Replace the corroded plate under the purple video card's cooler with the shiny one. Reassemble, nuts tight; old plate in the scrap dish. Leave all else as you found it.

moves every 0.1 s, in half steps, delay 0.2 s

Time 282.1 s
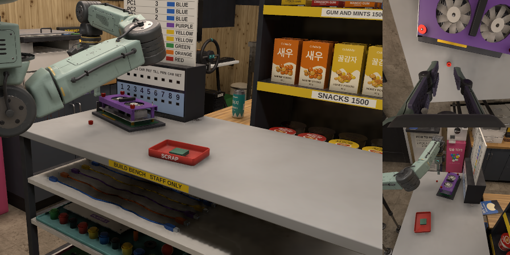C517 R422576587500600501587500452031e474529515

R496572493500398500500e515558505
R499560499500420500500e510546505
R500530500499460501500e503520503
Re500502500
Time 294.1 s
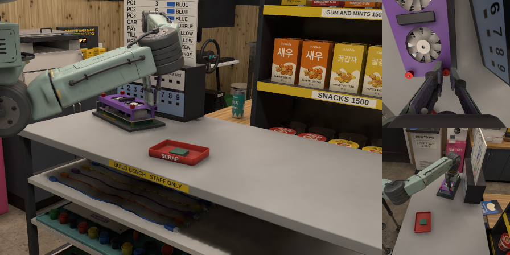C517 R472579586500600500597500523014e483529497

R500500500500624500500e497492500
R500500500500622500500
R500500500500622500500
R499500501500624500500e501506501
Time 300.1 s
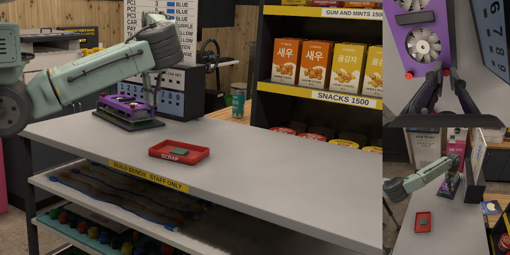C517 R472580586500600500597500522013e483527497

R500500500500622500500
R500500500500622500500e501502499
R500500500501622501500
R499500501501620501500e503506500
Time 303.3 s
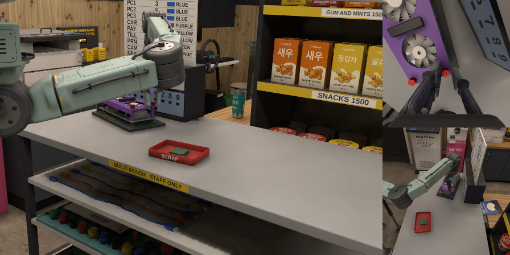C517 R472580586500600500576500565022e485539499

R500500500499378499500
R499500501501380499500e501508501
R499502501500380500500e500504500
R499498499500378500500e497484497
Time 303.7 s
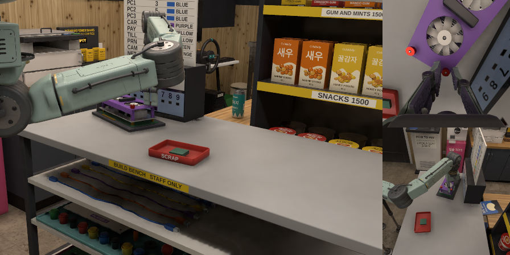C517 R471580586500600500497500600022e485539499

R499498499500378500500
R501500499501378499500e503506497
R500502500500386500486
R500500500500428500500
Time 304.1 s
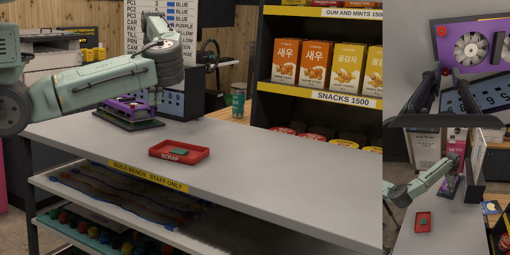C517 R471580586500600500427500568022e485538499

R500500500500474500500
hold
R500500500500500500500
hold
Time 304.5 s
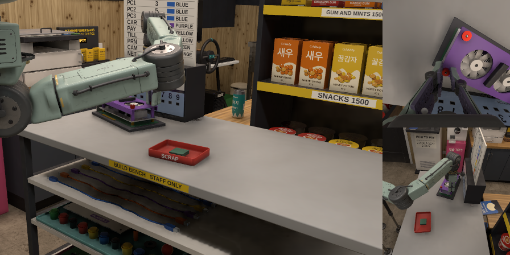C517 R471580586500600500409500542014e485540499

hold
hold
hold
R500500500500550500500e499488496
R500500500500600500500
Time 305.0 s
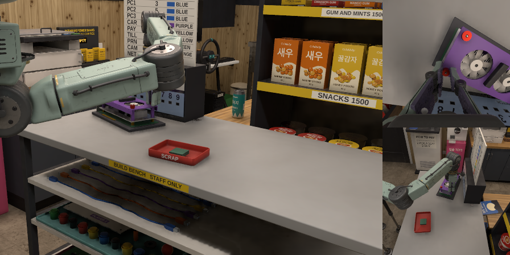C517 R471580586500600500409500542014e485540499

R500500500500622500500e497482497
R500500500500620500500
R500500500500620500500e496482496
R500500500500624500500
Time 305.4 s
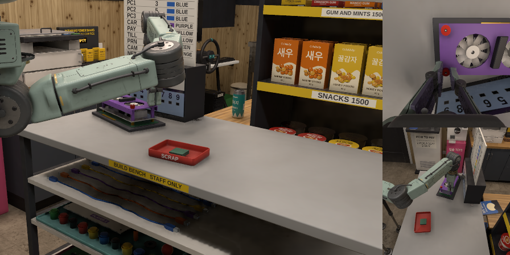C517 R472580586500600500466500594014e485536498

R500500500499622501500e494478497
R500500500500620500500
R500500500500620500500e495476494
R500500500500620500500
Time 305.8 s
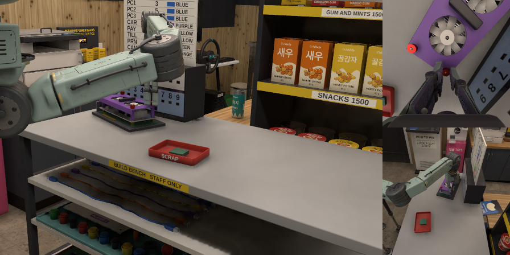C517 R472580586500600500554500584014e484532498

R500500500500622500500e493476496
R500500500500622500500
R499500501500624500500
R499500501501624501500e500498497
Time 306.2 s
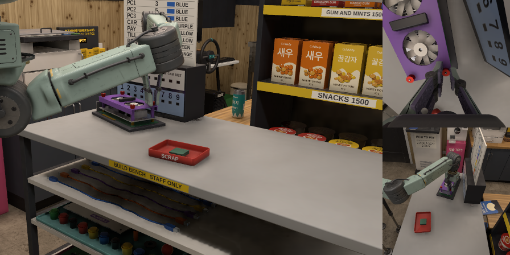C517 R472580586500600500597500523014e483528497

R499500501501624501500
R499500501500622500500e500500500
R499500501500622500500
R499500501500624500500
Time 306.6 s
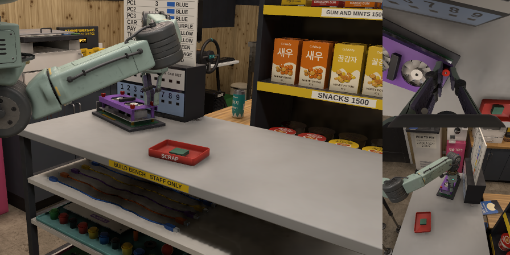C517 R472580586500600500571500430014e482527496

R499500501500624500500e503508500
R499500501500620500500
R499500501500622500500
R499500501500622500500e500502500
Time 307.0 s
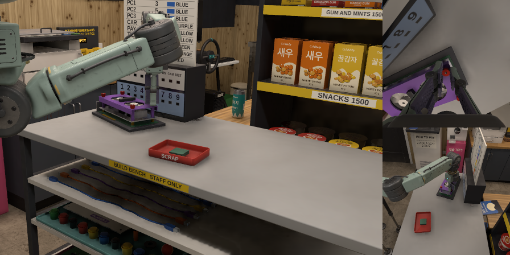C517 R471580586500600499489499401014e483527497

R499500501500622500500
R499500501500616500510
R500500500501572499509
hold
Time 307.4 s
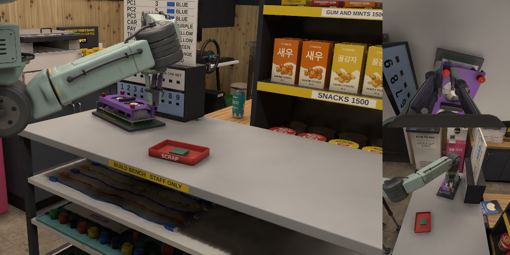C517 R471580586500600500417500445014e482526497

R503500500500504500500
R501500501500492500500
R500500500500450500500e503508500
R499500499500404500500
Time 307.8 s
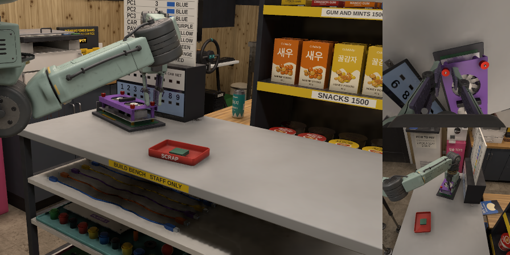C517 R471580586500600500411500454023e482526497

R501500499500384500500e508522503
R500502500500380500500
R501500499500378500500e506520503
R500500500500376500500
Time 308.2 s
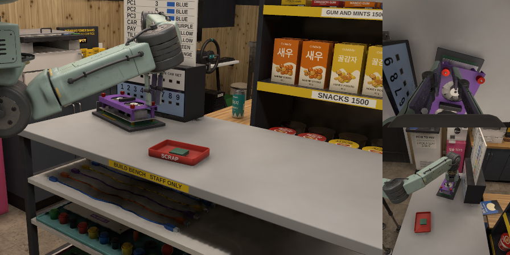C517 R471580586500600500469500405023e484530497

R501500501500378500500e504520504
R501500501500380500500
R501500501499378499500e503516506
R500500500500378500500
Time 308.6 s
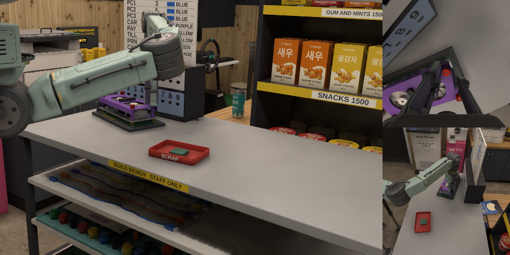C517 R472580586500600500546500411023e485535498

R499500501500376500500e503518503
R500502500500378500500
R500500500501376499500e501512504
R500500500501380499500e499488496
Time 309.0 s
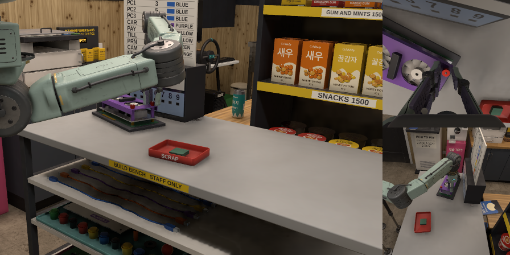C517 R472580586500600500600500492023e485539499

R500500500500380500500e497482497
R499500501500378500500
R499500501500376500500e501512504
R500502500501378499500e500502503
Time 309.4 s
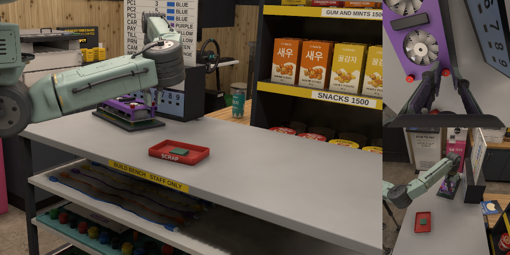C517 R472580586500600500569500572023e485538499

R500498500501380499500e497486497
R500498500500380500500e499494499
R500500500500378500500e501508501
R499502501500376500500
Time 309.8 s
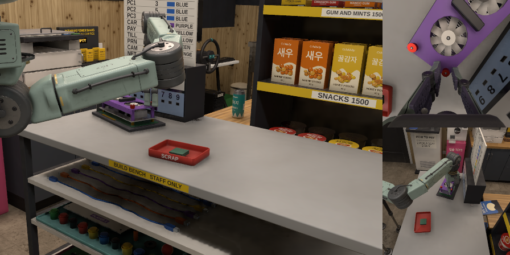C517 R472580586500600500498500600023e485537499

R499500499501376499500e500494497
R499500499500378500500e497482494
R500500497500380500500
R500500500500388500486e501510504
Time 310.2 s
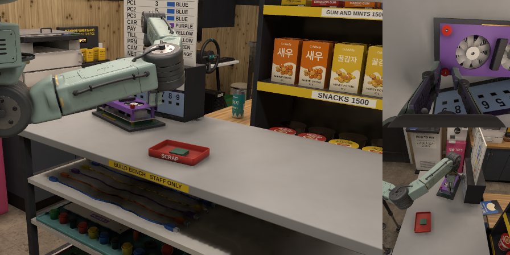C517 R471580586500600500413500550023e485537499

R501500501500426500500
R500498500
R500500500500496500500
hold
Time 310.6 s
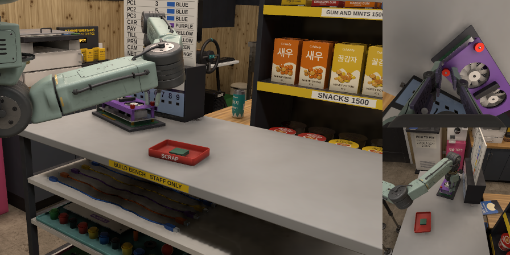C517 R471580586500600500400500498014e485539499

hold
R500500500500550500500
R500500500500600500500e499486496
R500500500500620500500
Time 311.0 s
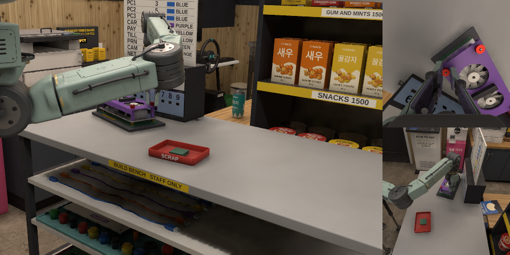C517 R471580586500600500401500512013e485539499

R500500500500620500500e496478496
R500500500500622500500
R500500500500622500500e496480496
R500500500500622500500
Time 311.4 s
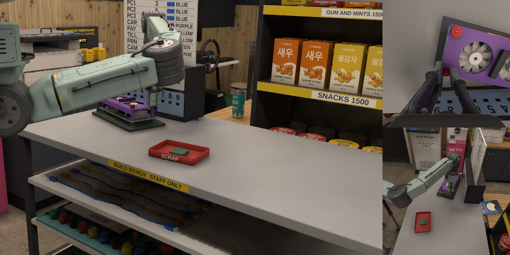C517 R471580586500600500437500578013e485535498

R500500500500622500500e494478497
R500500500499624501500e492472497
R500500500499620501500
R500500500500620500500e493478498
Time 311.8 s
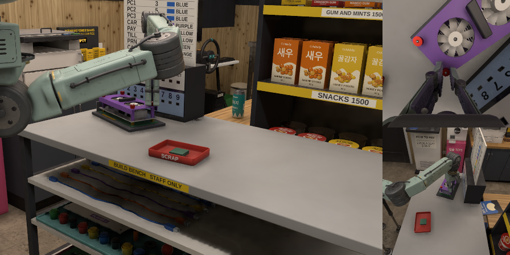C517 R472580586500600500533500594013e484530497

R500500500500624500500
R500500500500622500500
R500500500500622500500e500498500
R500500500500622500500
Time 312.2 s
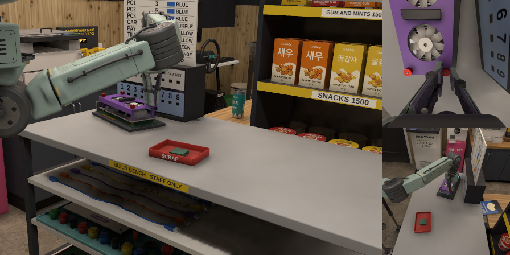C517 R472580586500600500594500533013e482527496

R500500500500624500500e503508500
R500500500500622500500
R499500501501622501500
R499500501501622501500e500500500
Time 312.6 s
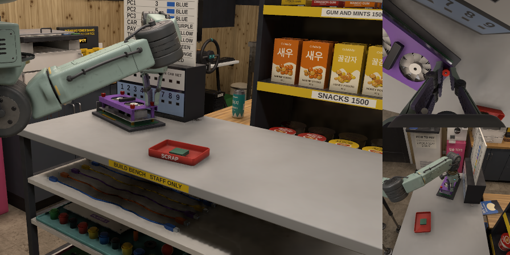C517 R472580586500600500590500456013e483527497

R499500501500622500500
R499500501500622500500e501504501
R499500501500624500500
R499500501501624501500
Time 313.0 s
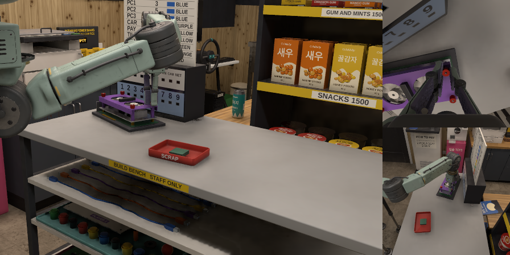C517 R472580586500600500523500403013e483527497

R501500501501622501500e501504499
R501500501500622500500
R499500501500614500500
R499500501501574499500
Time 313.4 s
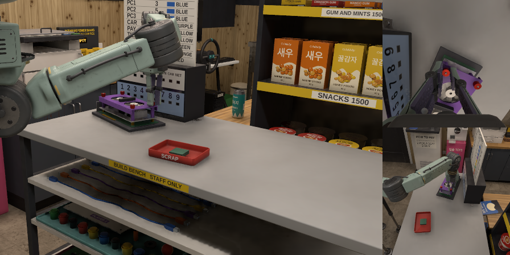C517 R472580586500600500438500422014e482527497

hold
hold
hold
R500500500499500501510
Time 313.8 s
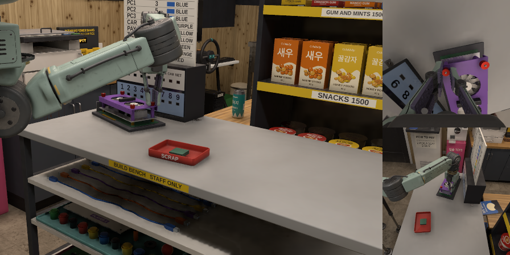C517 R471580586500600500410500456014e482525496

R500500500499500501508
R500500500500500500500
hold
R500500500500478500500
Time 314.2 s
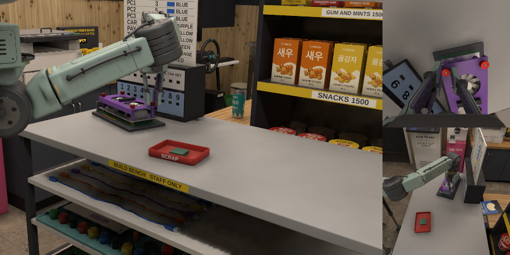C517 R471580586500600500410500456022e482526496

R500500500500440500500
R501500499500412500500e507516502
R501500499500400500500
R500500500500402500500e504516504
